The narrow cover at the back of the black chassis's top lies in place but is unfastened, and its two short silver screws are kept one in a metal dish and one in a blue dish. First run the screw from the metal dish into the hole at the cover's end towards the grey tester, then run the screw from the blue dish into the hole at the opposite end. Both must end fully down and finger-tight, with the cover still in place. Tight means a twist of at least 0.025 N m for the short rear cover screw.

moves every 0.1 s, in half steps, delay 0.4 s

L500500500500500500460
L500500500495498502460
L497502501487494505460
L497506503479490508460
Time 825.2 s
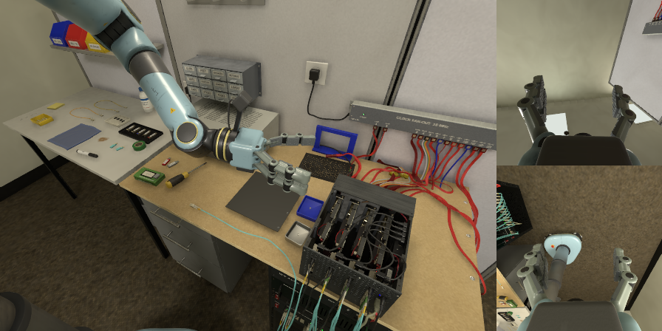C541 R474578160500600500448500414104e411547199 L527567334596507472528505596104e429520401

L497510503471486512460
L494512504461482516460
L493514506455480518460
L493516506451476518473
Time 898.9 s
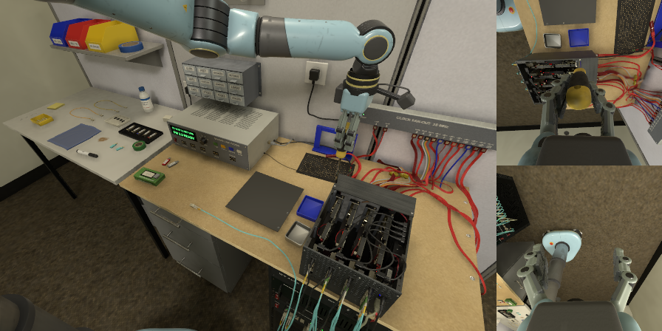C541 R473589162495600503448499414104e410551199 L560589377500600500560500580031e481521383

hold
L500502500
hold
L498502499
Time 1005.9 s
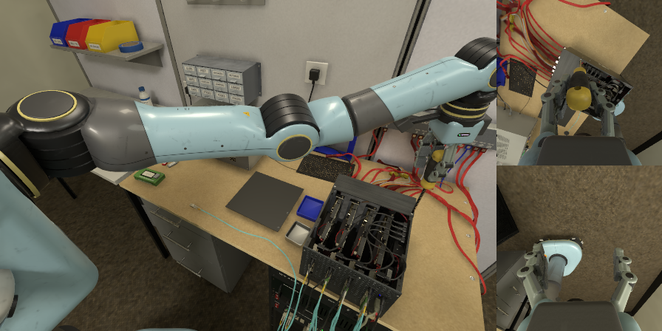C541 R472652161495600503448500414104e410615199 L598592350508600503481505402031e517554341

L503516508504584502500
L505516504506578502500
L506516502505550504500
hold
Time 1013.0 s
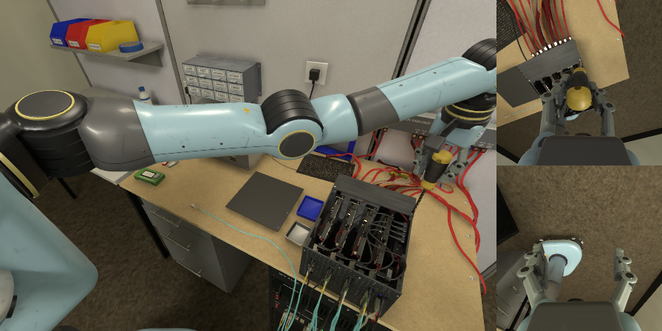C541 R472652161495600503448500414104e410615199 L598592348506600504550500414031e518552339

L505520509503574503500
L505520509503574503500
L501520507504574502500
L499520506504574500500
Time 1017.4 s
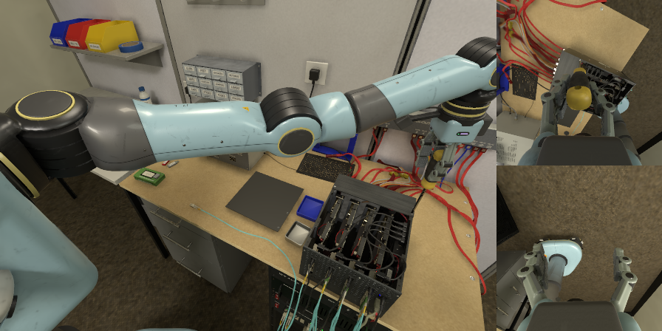C541 R472652161495600503448500414104e410615199 L598592350507600502481503402031e517551340

L505520504506574502500
L504520502506570501500
L504520502504544502500
L499520502502518501500
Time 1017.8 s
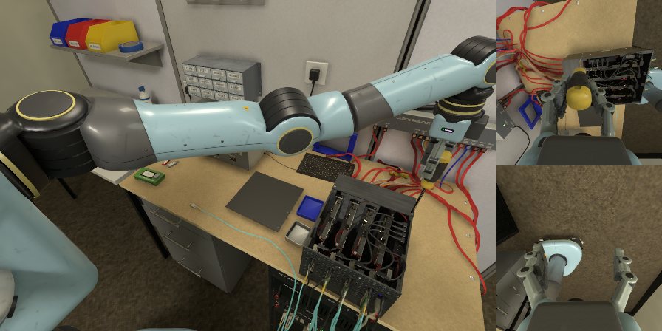C541 R472652161495600503448500414104e410615199 L599592352508600500428506430031e517551342

L499520502
hold
L502518501
L502510501501500503500
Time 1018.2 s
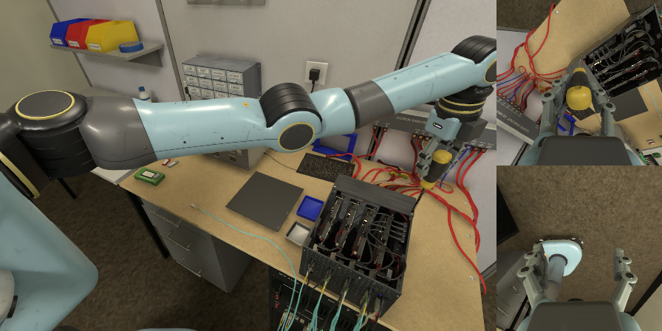C541 R472652161495600503448500414104e410615199 L599592352508600499405507469031e517549342

L500502500
L499496502499500502500
L500492500499494502500
L498492499497458501500
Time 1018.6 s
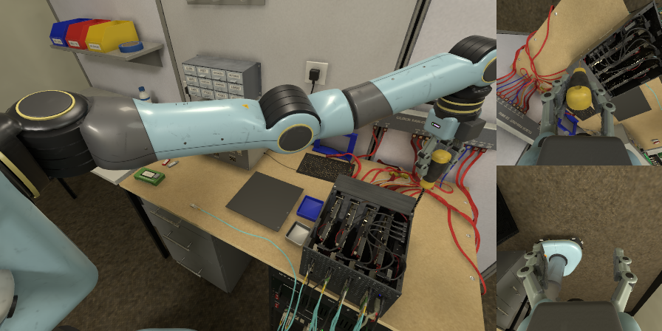C541 R472652161495600503448500414104e410615199 L599592352509600499405508471031e517551342

L494494498496420500500
L497498497495404502500
L496500494495400502500
L496498490496398500500
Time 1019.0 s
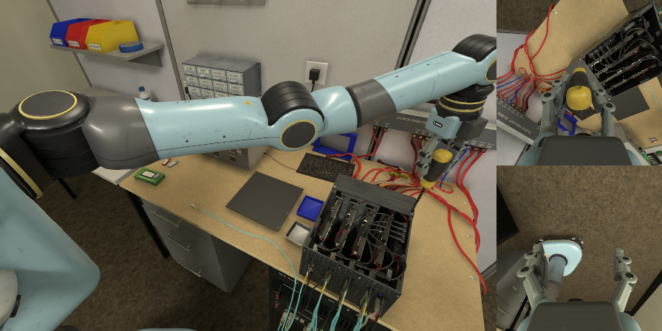C541 R473652161495600502448499414104e410615199 L599592352507600499405506469031e518548342

L493500491496398498500
L494500493494400498500
L497500492494400498500
L501498492494398499500
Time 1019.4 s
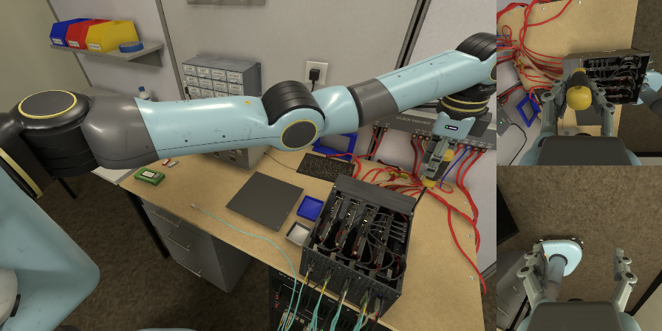C541 R473652161495600502448499414104e410615199 L599591351507600500444504417031e518549341

L499498491494404498500
L498500495497440497500
L498504499
L498504499
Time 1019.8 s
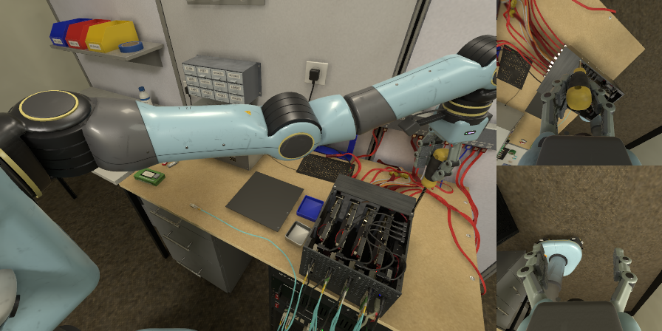C541 R473652161495600502448499414104e410615199 L598592349507600503515502401031e517553340

L498504499
L500510500500500500500
L499518502500504500500
L503520503501530503500
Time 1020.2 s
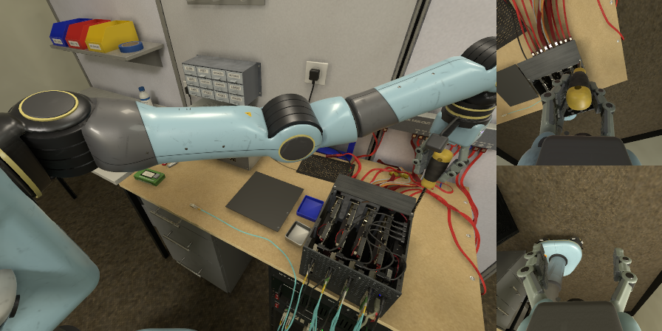C541 R473652161495600503448499414104e410615199 L598592348507600504557499418031e517553339

L502520505503556503500
L502520505505570504500
L501520509503574503500
L501520509503574503500
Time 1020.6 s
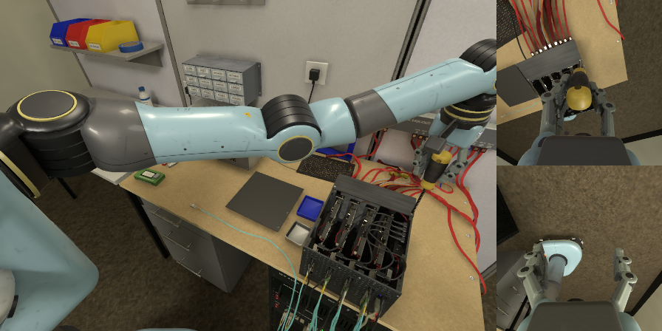C541 R472652161495600503448500414104e410615199 L598593348507600504557499418031e517554340

L503520508503574503500
L504520506505574504500
L505520509503574503500
L501520507504574502500
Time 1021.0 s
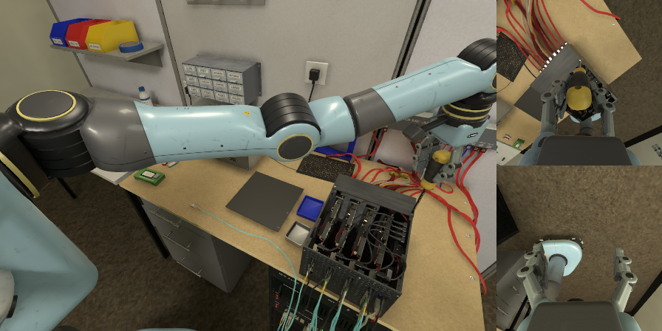C541 R472652161495600503448500414104e410615199 L598593349507600503521502402031e517553340

L503520508504574502500
L504520506504574502500
L505520504506574502500
L503520503506574501500
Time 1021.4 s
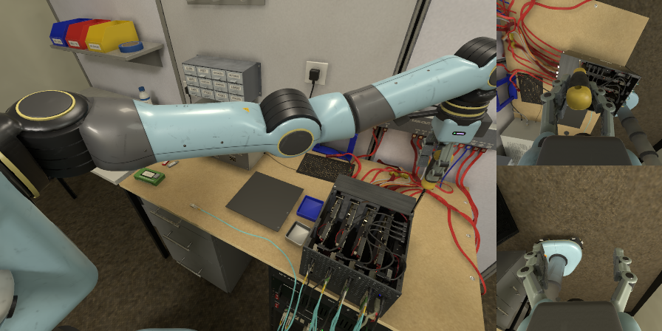C541 R472652161495600503448500414104e410615199 L598593351507600501461504408031e517551341

L502520505504570500500
L502520505502544501500
hold
hold
